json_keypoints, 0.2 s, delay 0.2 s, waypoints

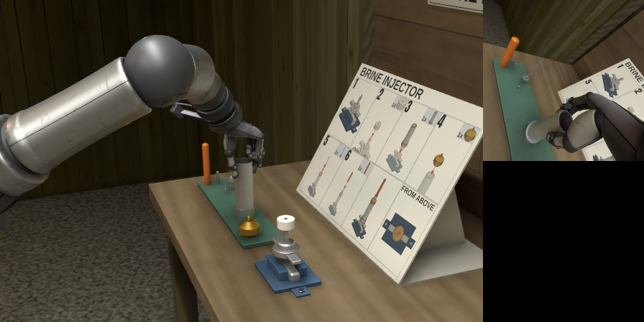R 555 -89 103, 0 0 -100, 99 12 0, 28, tips 13 18 104, 20 58 105, 5 58 105, -8 34 50. Base. Camera -136 -1048 541, 55 77 -34, 80 -59 -4
{"arm": {"points": [555.4, -89.5, 222.8, 531.4, -92.1, 102.9, 579.0, -86.3, 102.8], "thumb": [12.8, 17.8, 104.3], "index": [20.2, 58.4, 105.2], "middle": [4.8, 58.2, 104.9], "ring": [-8.2, 33.8, 50.4]}, "base": [0.0, 0.0, 0.000]}

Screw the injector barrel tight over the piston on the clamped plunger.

{"arm": {"points": [557.3, -90.5, 241.8, 539.9, -94.6, 121.9, 572.4, -86.0, 121.6], "thumb": [14.1, 35.2, 99.6], "index": [19.0, 50.0, 103.2], "middle": [4.8, 51.2, 102.9], "ring": [-8.2, 34.4, 48.2]}, "base": [-0.2, 0.4, 0.000]}
